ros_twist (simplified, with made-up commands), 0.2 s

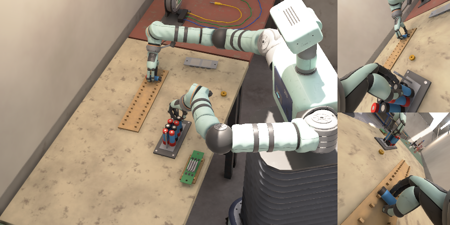R 506 -476 25, 1 0 -100, 45 89 0, 32, tips 13 17 105, 18 61 106, 3 62 106. L 447 -153 82, -1 0 -100, -71 70 1, 14, tips 13 -25 105, 18 -52 105, 4 -52 106. Base. Camera 625 1115 1422, -8 -70 -71, -99 16 -5

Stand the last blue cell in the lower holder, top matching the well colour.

right_twist: {linear: {x: 0.000, y: 0.000, z: 0.000}, angular: {x: 0.00, y: 0.00, z: 0.00}}
right_gripper: {position: 0.027}
right_thumb: {thumb_x: 0.002, thumb_y: 0.024, thumb_z: 0.000}
right_index: {index_x: 0.000, index_y: -0.020, index_z: 0.000}
right_middle: {middle_x: 0.005, middle_y: -0.020, middle_z: 0.000}
left_twist: {linear: {x: 0.000, y: 0.000, z: 0.000}, angular: {x: 0.00, y: 0.00, z: 0.00}}
left_gripper: {position: 0.000}
left_thumb: {thumb_x: 0.000, thumb_y: 0.016, thumb_z: 0.005}
left_index: {index_x: 0.002, index_y: -0.009, index_z: 0.002}
left_middle: {middle_x: 0.000, middle_y: -0.005, middle_z: 0.005}
cmd_vel: {linear: {x: 0.000, y: 0.000}, angular: {z: 0.00}}
